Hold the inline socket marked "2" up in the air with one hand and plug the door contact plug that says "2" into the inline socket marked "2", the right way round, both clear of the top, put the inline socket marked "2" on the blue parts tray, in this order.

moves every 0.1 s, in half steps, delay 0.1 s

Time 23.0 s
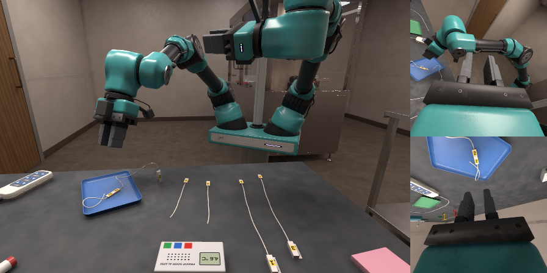C518 R444548378483592464591500458022 L502488389413499549545462581026

hold
hold
hold
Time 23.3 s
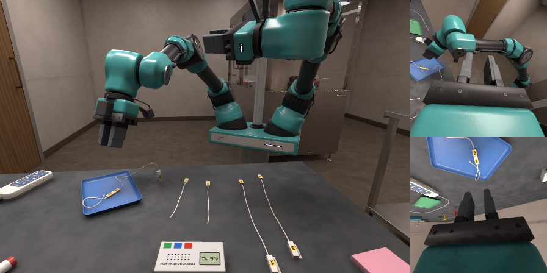C518 R444548378483592464591500458022 L502488389413499549545462581026

done
